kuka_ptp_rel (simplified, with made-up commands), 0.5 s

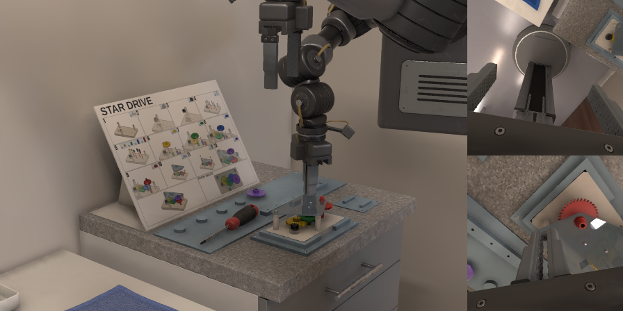R joints 73 51 -111 121 -65 -26 114, 359 -323 69, 0 0 -100, -68 74 0, 7. L joints 119 5 -86 133 -74 25 -137, 315 38 394, 0 0 -100, 0 -100 0, 110. Torso joints 924. Camera -27 1119 593, 35 -89 -29, -93 -37 0

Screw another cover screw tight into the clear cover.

R: PTP_REL {A1 -0.96, A2 0.24, A3 1.55, A4 -0.19, A5 -1.07, A6 -0.03, A7 32.57}
R: GRIP(22.3)
L: PTP_REL {A1 0.01, A2 -0.05, A3 -0.01, A4 -0.09, A5 -0.01, A6 0.03, A7 -0.05}
